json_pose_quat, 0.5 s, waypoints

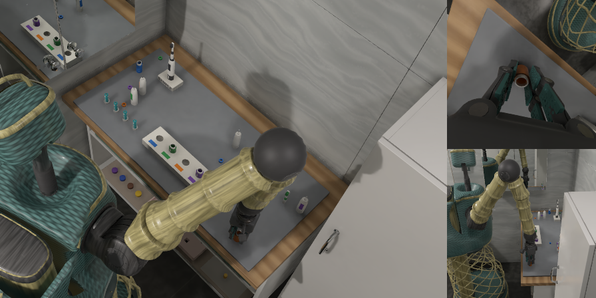R 395 -437 55, 0 1 -100, -6 100 1, 25. Base. Camera -406 -568 1688, 54 17 -82, 47 -88 13
{"arm": {"position": [0.395, -0.437, 0.055], "rotation": [0.002, -0.028, 1.000, 0.003], "gripper": 0.025}, "base": [0.000, 0.000, 0.000]}

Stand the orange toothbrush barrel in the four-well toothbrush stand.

{"arm": {"position": [0.397, -0.433, 0.071], "rotation": [0.002, -0.055, 0.999, -0.001], "gripper": 0.000}}
